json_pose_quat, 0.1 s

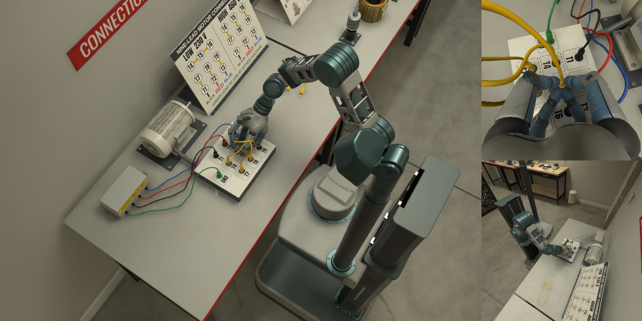R 431 -20 72, 16 61 -78, 54 -71 -45, 7, tips 0 -17 156, 18 0 157, 0 9 153, -9 0 153. Base. Camera -76 613 1539, 29 -36 -89, -83 -55 -5
{"arm": {"position": [0.431, -0.020, 0.072], "rotation": [0.290, -0.910, -0.244, -0.168], "gripper": 0.007, "thumb": [0.000, -0.017, 0.156], "index": [0.018, 0.000, 0.157], "middle": [0.000, 0.009, 0.153], "ring": [-0.009, 0.000, 0.153]}, "base": [0.000, 0.000, 0.000]}

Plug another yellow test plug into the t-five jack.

{"arm": {"position": [0.432, -0.018, 0.067], "rotation": [0.290, -0.910, -0.244, -0.167], "gripper": 0.000, "thumb": [0.000, 0.007, 0.142], "index": [-0.020, 0.000, 0.130], "middle": [0.000, -0.018, 0.132], "ring": [0.018, 0.000, 0.132]}}
